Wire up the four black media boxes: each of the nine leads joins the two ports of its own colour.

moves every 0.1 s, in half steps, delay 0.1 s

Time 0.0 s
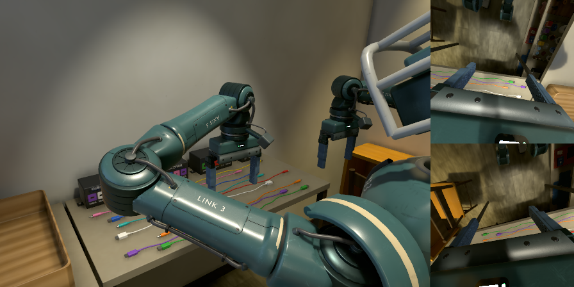C520 R588591450499600500415499447110e661548456 L510588408500600500415500448110e467553349

hold
R500496500 L500496500
R500484500e500484500 L500484500e500484500
R500468500e500466500 L500468500e500466500
R500456500e500456500 L500454500e500456500
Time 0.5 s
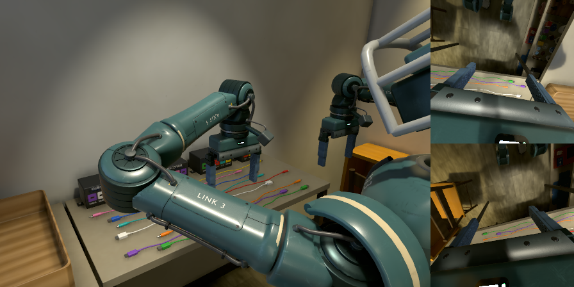C520 R588588450499600500415499447110e661547456 L510586408500600500415500448110e468552349

R500448500e499454498 L500448500e501454502
R500452500e500458500 L500454500e501456502
R500454500e500458500 L500454500e500456500
R500460500e500458500 L500460500e500458500
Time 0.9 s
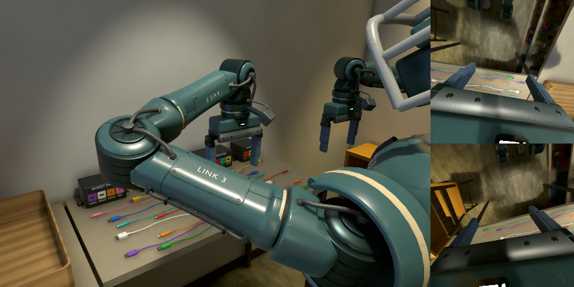C520 R588577450499600500415499447110e661537455 L510575408500600500415500448110e468542349

R500458500e500458500 L500458500e500458500
R500460500e500458500 L500460500e500460500
R500462500e500460500 L500462500e500460500
R500470500e501462502 L500470500e499464498
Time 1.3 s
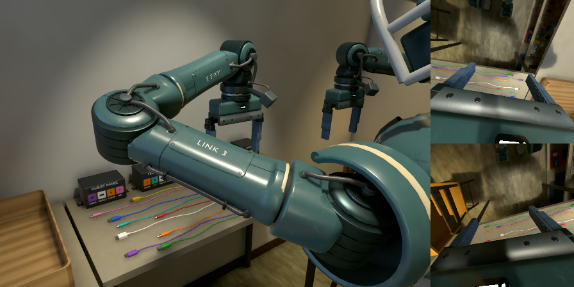C520 R588569450499600500415499447110e661528455 L510567408500600500415500448110e468532349

R500482500e501474502 L500482500e497474499
hold
hold
hold
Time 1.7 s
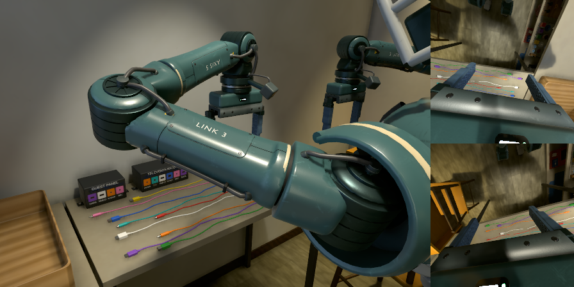C520 R588565450499600500415500447110e661523456 L510563408500600500415500448110e467527349

hold
hold
B502499500
B508496501
